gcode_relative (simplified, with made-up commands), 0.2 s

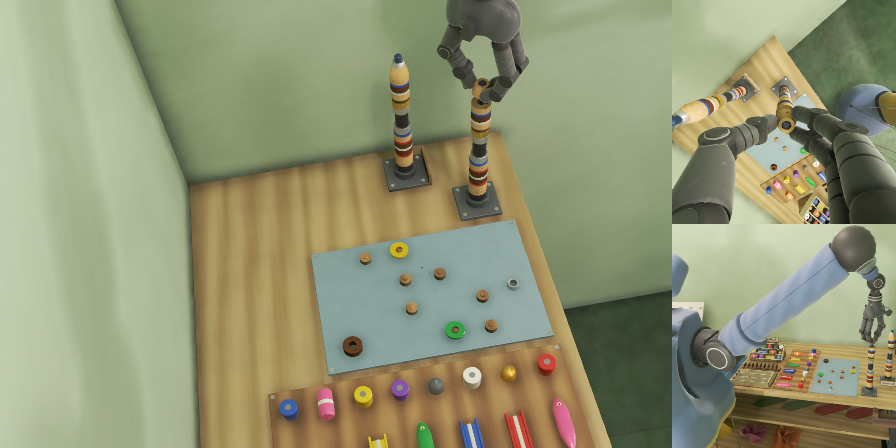R 517 -734 296, -1 0 -100, -80 61 0, 15, tips 0 -19 176, 15 18 178, -15 18 178. Base. Camera 696 201 1220, 5 -60 -80, -99 6 -11

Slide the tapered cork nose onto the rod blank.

G91 G1 X1.1 Y-0.6 Z-16.7 A0.0 B0.0 C0.0 S0.1
